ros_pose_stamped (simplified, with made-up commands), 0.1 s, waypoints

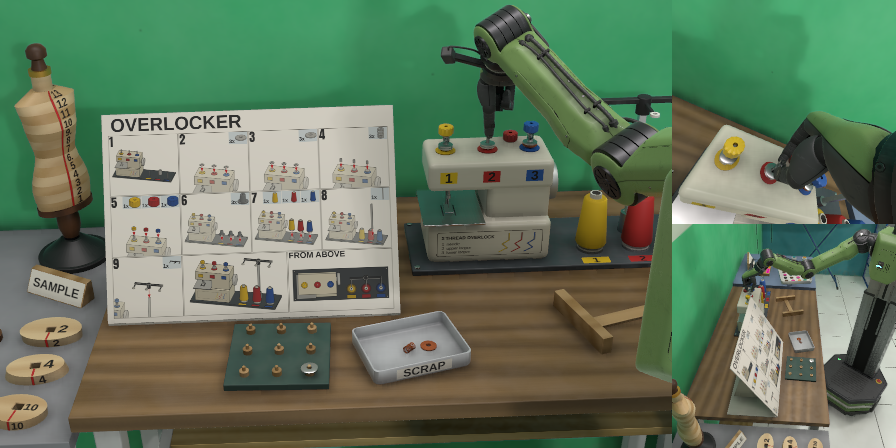R 598 -539 239, 0 0 -100, 43 -90 0, 1, tips 15 35 124, 16 57 125, 7 45 63, -10 43 56. Base. Camera -72 757 856, 54 -69 -48, -80 -60 -3
pose: {position: {x: 0.5981, y: -0.5389, z: 0.2389}, orientation: {x: -0.975, y: -0.222, z: 0.001, w: 0.001}}
gripper: {position: 0.0006}
thumb: {thumb_x: 0.0151, thumb_y: 0.0352, thumb_z: 0.1242}
index: {index_x: 0.0159, index_y: 0.0570, index_z: 0.1254}
middle: {middle_x: 0.0068, middle_y: 0.0447, middle_z: 0.0632}
ring: {ring_x: -0.0099, ring_y: 0.0427, ring_z: 0.0557}
base: {forward: 0.0000, left: 0.0000, turn_left: 0.000}

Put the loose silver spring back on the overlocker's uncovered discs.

pose: {position: {x: 0.5982, y: -0.5392, z: 0.2288}, orientation: {x: -0.975, y: -0.222, z: 0.001, w: 0.000}}
gripper: {position: 0.0000}
thumb: {thumb_x: 0.0160, thumb_y: 0.0446, thumb_z: 0.1214}
index: {index_x: 0.0172, index_y: 0.0481, index_z: 0.1225}
middle: {middle_x: 0.0068, middle_y: 0.0448, middle_z: 0.0631}
ring: {ring_x: -0.0099, ring_y: 0.0422, ring_z: 0.0559}
base: {forward: 0.0000, left: 0.0000, turn_left: 0.001}
